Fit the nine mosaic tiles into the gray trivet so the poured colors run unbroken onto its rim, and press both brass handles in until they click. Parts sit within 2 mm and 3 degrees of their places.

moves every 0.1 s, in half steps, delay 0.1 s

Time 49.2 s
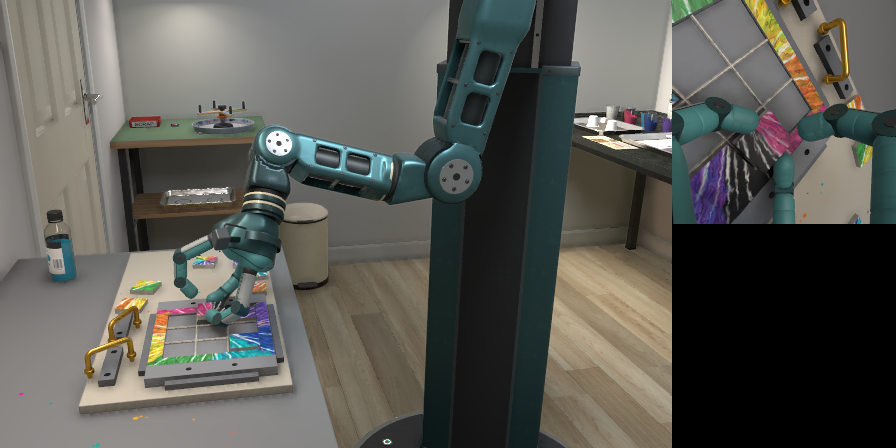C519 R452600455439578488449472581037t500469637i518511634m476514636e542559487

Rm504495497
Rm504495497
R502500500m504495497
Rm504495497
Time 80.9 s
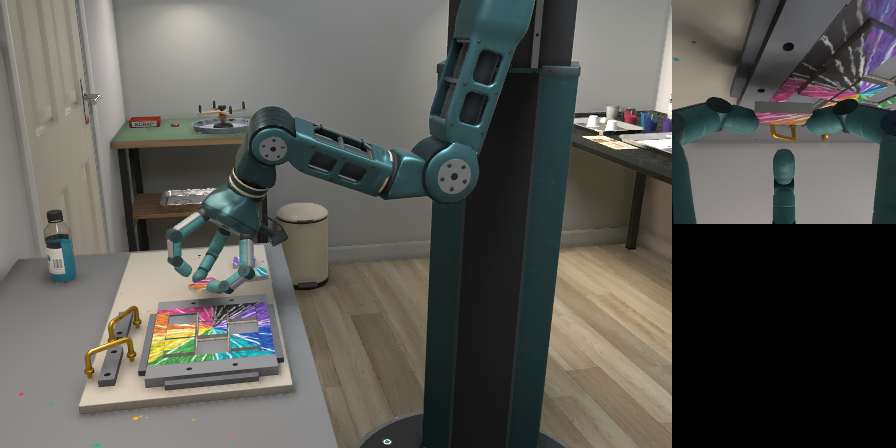C519 R447595461448578465506463407037t500469637i525514637m481511635e539558484

R470504469505554510500i495496497
R478510476503540510500i495495497
R487516485502526506500i495495497
R494512496500512502500i495495497
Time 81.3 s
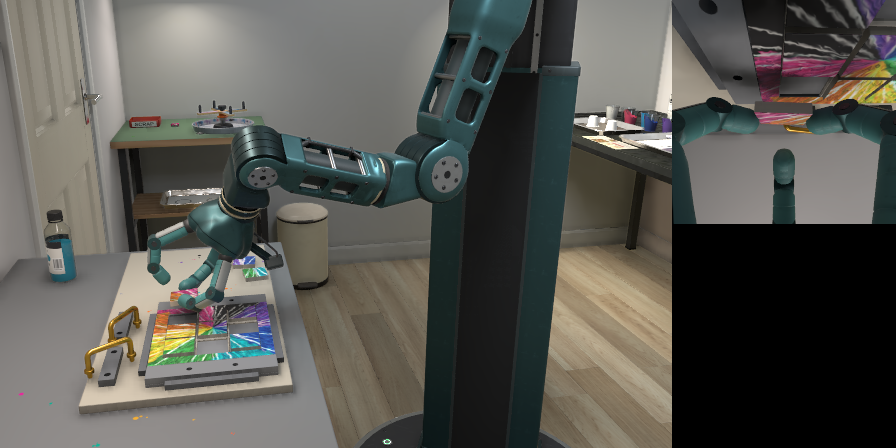C519 R441597456435575486479465409037t500469637i525514637m481511635e534556477

R498504500i495495497
Ri495495497
Ri495495497
R500502500500500502500i495495497
R502506500498498506500i495495497
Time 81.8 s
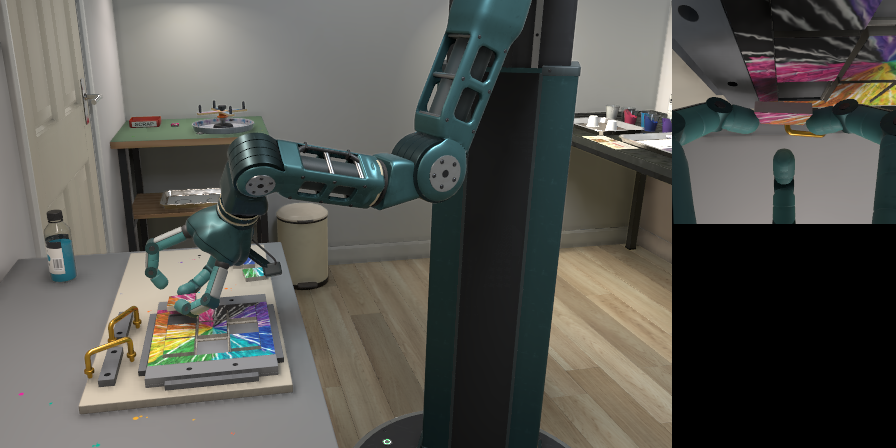C519 R441597456435575486478464409037t500469637i525514637m481511635e533556477

R504510500495494510500i495495497
R502510500495496508500i495495497
R500508500i495495497
R500508500i495495497
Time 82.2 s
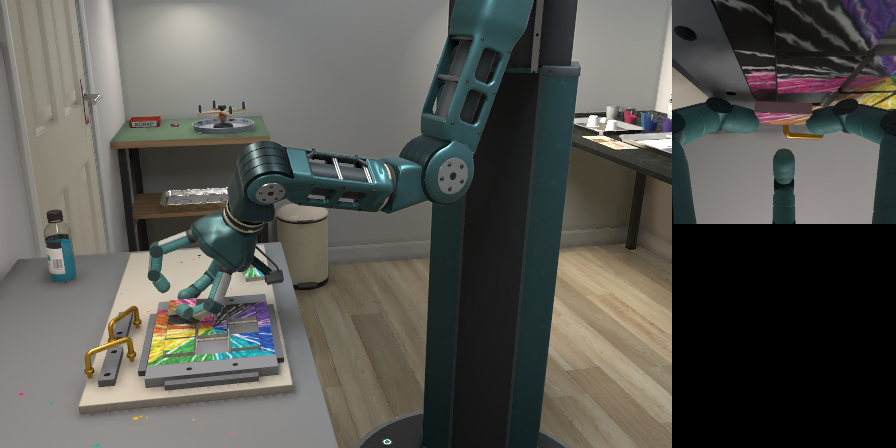C519 R441599456431571483482461410037t500469637i525514637m481511635e536557479

R500506500i495495497
Ri495494497
Ri495494497
Ri495494497
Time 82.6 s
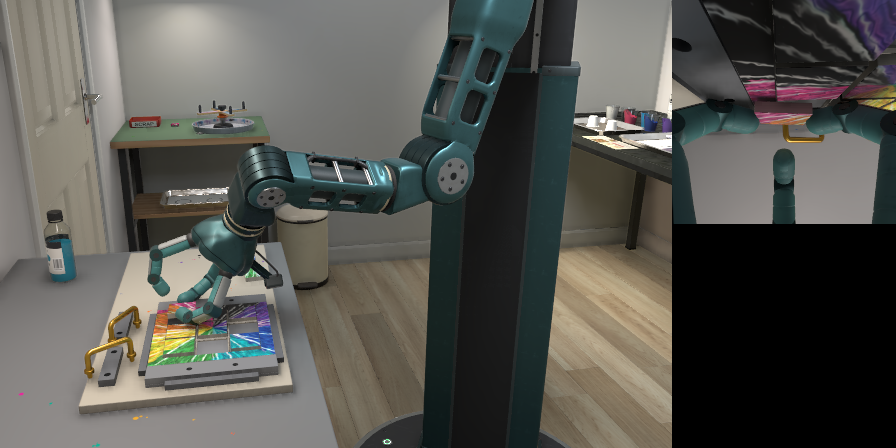C519 R441600456432571483482461410037t500469637i525514637m481511635e536557479

Ri495494497
Rt500503499i496496498
R502502500t500501500i499499499
Rt500500501i501500500
R502500500t500498502i501501500m499501500
R500496500t500498502i502501500m498501500
R500494500494500500500t500497504i503502500m497502500
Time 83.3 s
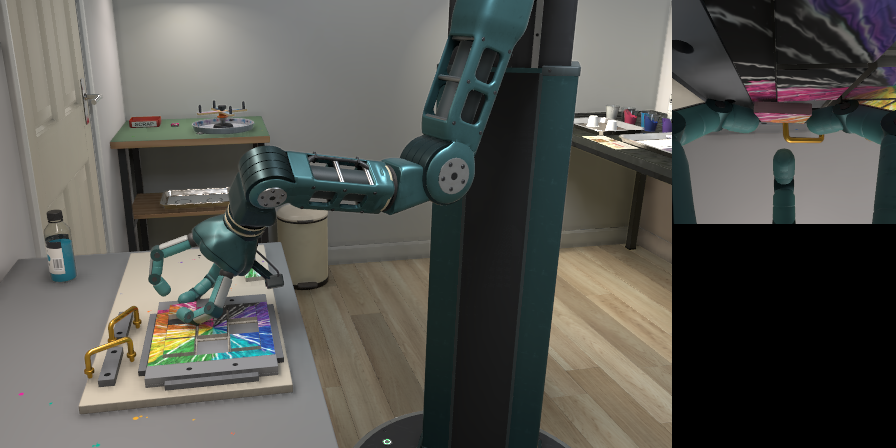C519 R441600456432571483482461410039t500468638i526515637m481511635e537557479

R498494502490500499500t500498502i504502500m496502500
R500496502488500499500i503502501m492504503
R500496496488500497500t500500498
R503498488492500497500
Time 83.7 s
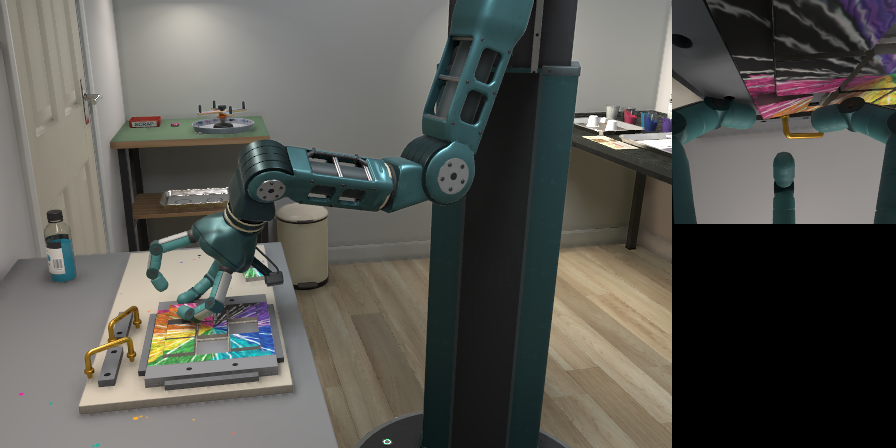C519 R441599456432570478482455413047t500466641i529517638m475514636e537558480

R503500484t500500498
R503502482
R501502484
R501500488
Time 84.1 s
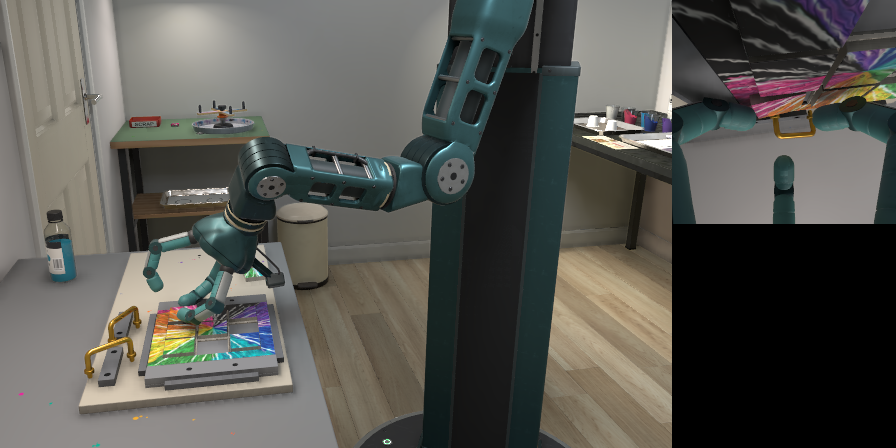C519 R442599453433570477481453414050t500466638i529517638m472516637e537557479

R501500492
hold
Rt500500501
hold
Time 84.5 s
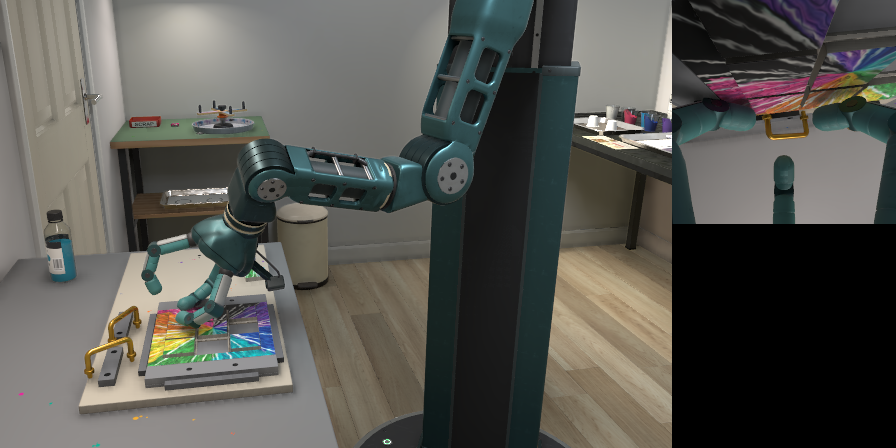C519 R442599451433570477481453414050t500466639i529517638m472516637e536557479

hold
R502490502498500502500
R502480504
R505472512490508501500t500500499
R508468523480520500500m499501500
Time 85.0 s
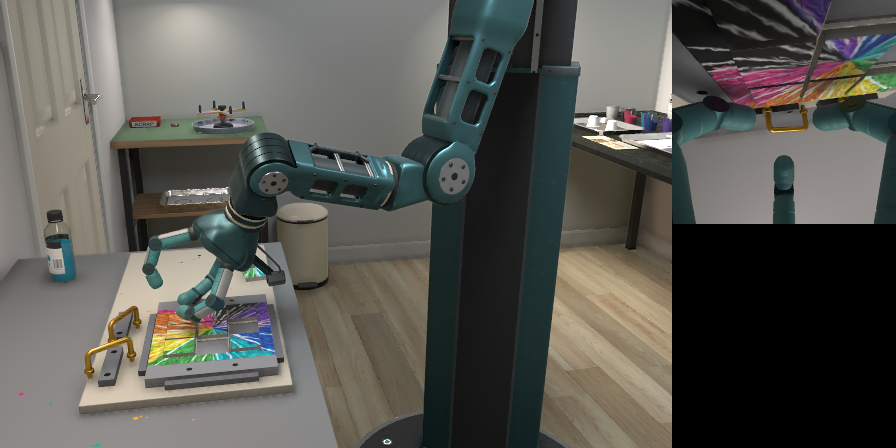C519 R443595452432569476480450416050t500466639i529517638m472516638e537558480

R515472537468532497500m499501501
R520478546460538495500
R524486550456542492500
R524490550457544490500
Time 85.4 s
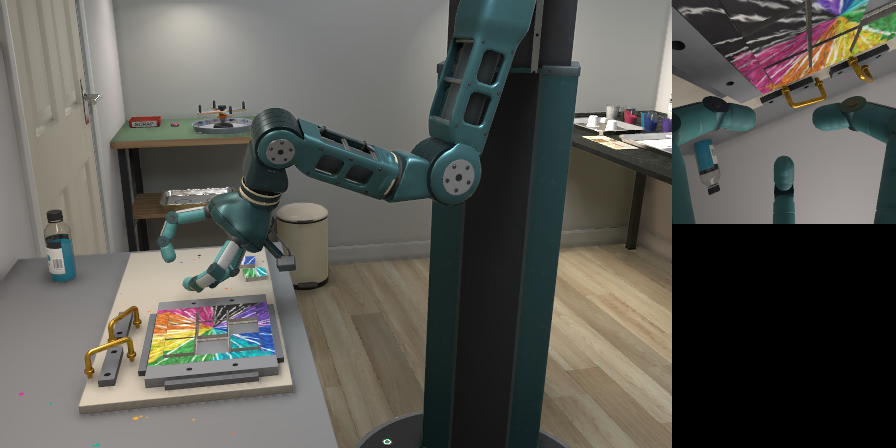C519 R447590462427564476458431441051t500466638i529517638m471517638e541559484

R522494550457544488500
R522498550457544488500
R524500550457546488500
R524502550459546489500
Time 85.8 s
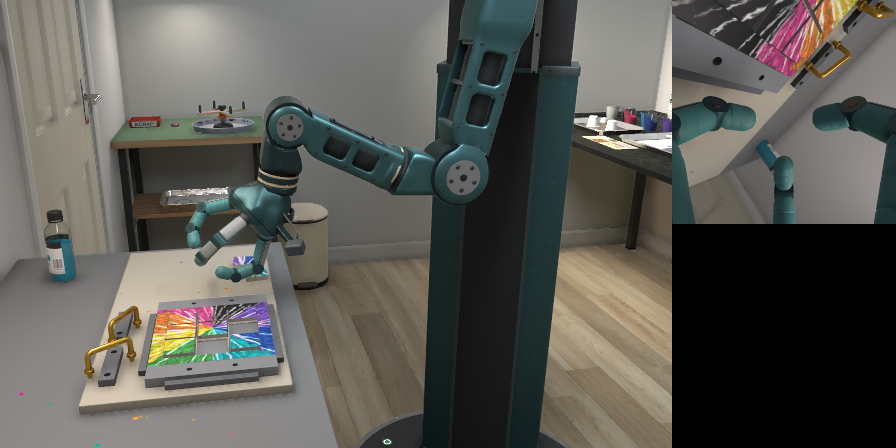C519 R452589473425563481439423483051t500466638i529517638m471517638e546560489

R522502550459544489500
R522504550459544489500
R522506550457544486500
R524510550457544486500
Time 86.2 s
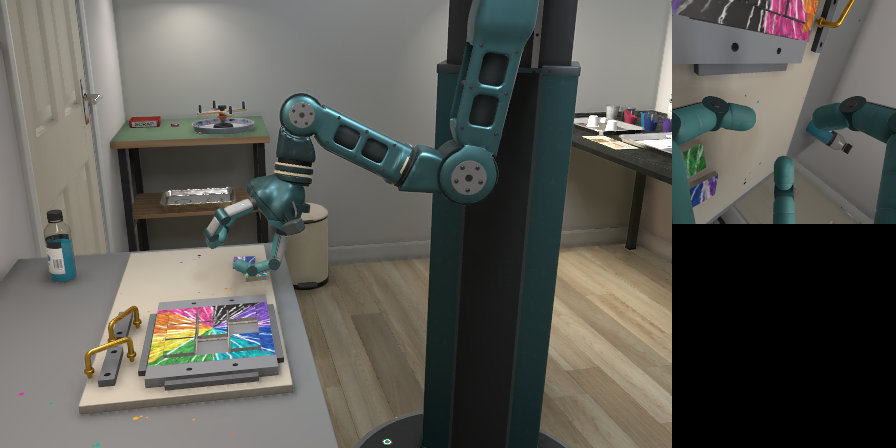C519 R457590484425565486434431529051t500466638i529517638m471517638e550561492

R522512550459544487500
R522514550459544487500
R520520546461542487500
R519526540465538487500
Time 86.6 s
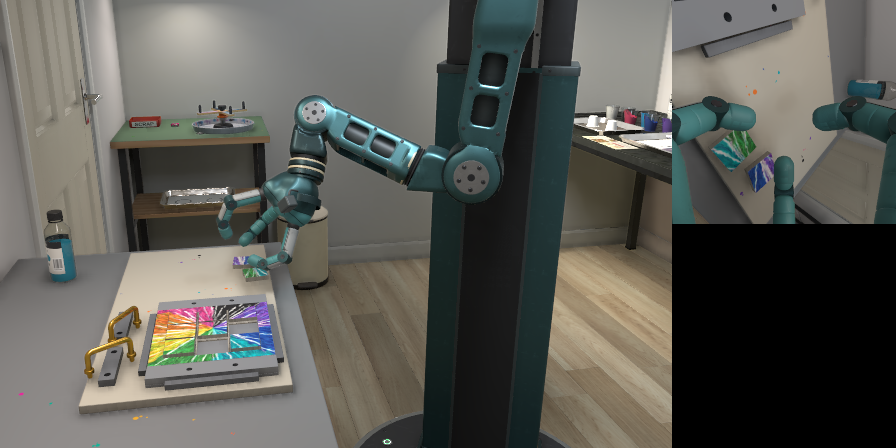C519 R462593494428569489444452568051t500466638i529517638m471517638e554561493

R512530529475526490500
R507532517487514493500
R503520506
hold
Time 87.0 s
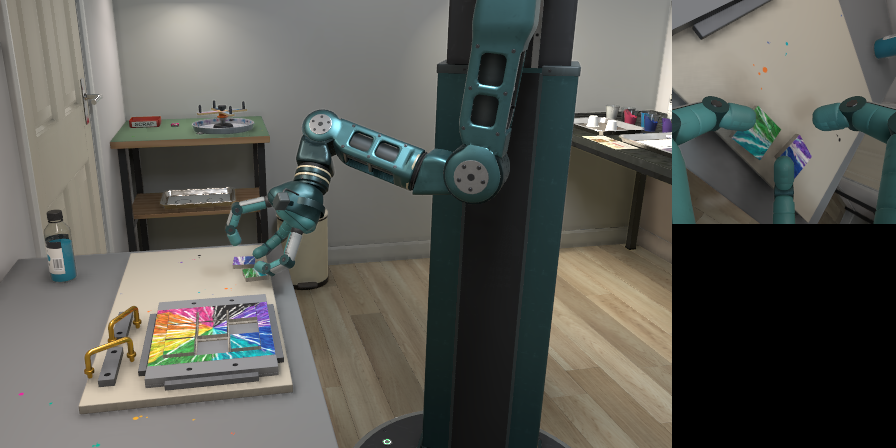C519 R463599499430571489452465580051t500466638i529517638m471517638e555561493

R500502500500500500500
hold
hold
R500506498
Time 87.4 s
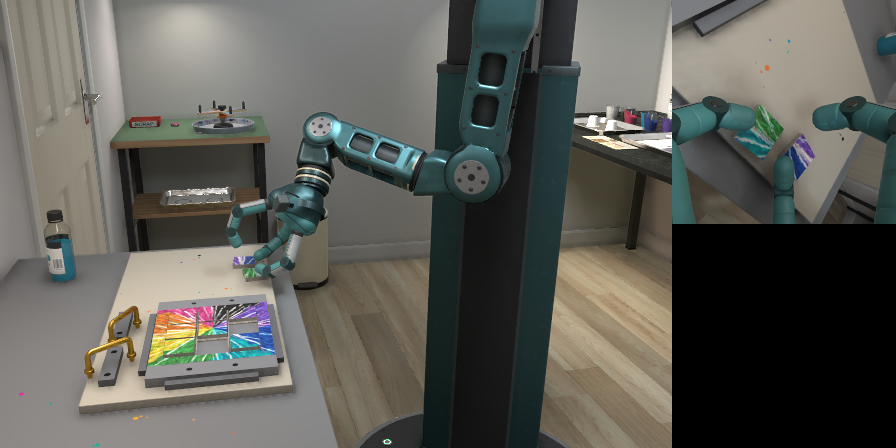C519 R463600499430571489452465580051t500466638i529517638m471517638e555561493

R500514498
R500518498
R500516500
R500512500
